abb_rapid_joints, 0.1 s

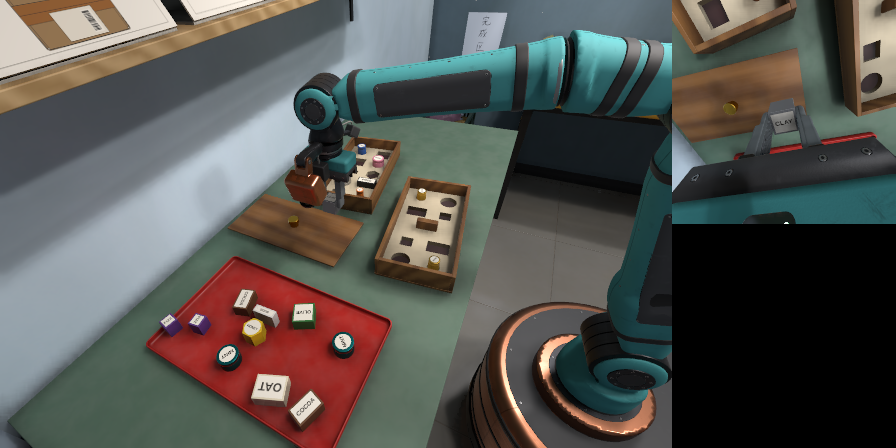R joints 8 8 91 0 80 -82, 738 -91 128, 0 1 -100, -96 28 0, 32. Base. Camera 574 490 584, 20 -72 -66, -98 -20 -7
MoveAbsJ [7.8,8.5,91.1,0.3,80.4,-81.8], vmax, fine, tool0;
g_MoveTo 31.8;
Set_base [0.0,0.0,0.0];

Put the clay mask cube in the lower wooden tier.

MoveAbsJ [12.6,10.7,88.3,-0.2,81.1,-90.1], vmax, fine, tool0;
g_MoveTo 0.0;
